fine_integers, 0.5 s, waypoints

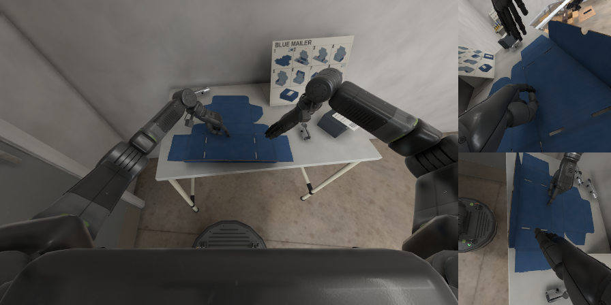R 436 -240 123, -26 -39 -88, 48 74 -47, 29, tips 55 104 74, 26 141 100, 4 153 102, -17 143 100, -40 123 85. L 558 69 12, 0 3 -100, -8 100 3, 0, tips 33 -78 95, 30 -111 121, 5 -40 64, -10 -38 58, -22 -38 54. Base. Head 0 55. Camera 83 -1 589, 54 0 -84, 0 -100 0
43649,-24010,12307,-8282,-27951,6925,2863,5535,10363,7447,2634,14112,10004,449,15340,10157,-1734,14280,10037,-3994,12339,8495,55823,6853,1215,1278,-31364,-476,0,3252,-7836,9463,2986,-11105,12089,507,-4005,6363,-970,-3810,5832,-2219,-3791,5415,0,0,0,-8,9593

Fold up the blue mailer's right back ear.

52463,-29716,7544,-7620,-28280,6982,2922,5577,10384,7477,2698,14319,9717,389,15309,10191,-1785,14564,9618,-4016,12280,8571,55695,6933,569,1274,-31379,-911,0,3245,-7842,9468,2664,-10762,12259,504,-4007,6354,-970,-3814,5818,-2203,-3796,5411,-4,-36,-3,-9,9591
